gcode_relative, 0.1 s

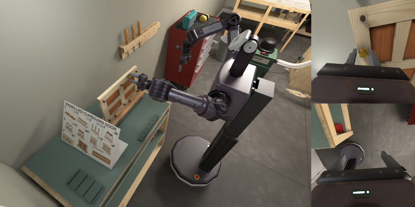R 430 -277 232, 0 0 -100, 0 -100 0, 110. L 669 125 291, 100 1 1, 1 26 -97, 39. Base. Camera 113 819 1050, 29 -58 -76, -87 -50 5

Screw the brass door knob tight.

T1 G91 G1 X-0.2 Y-0.4 Z0.0
T2 G91 G1 X0.0 Y0.1 Z-0.1 A-11.7 B-0.4 C-0.4 S38.6
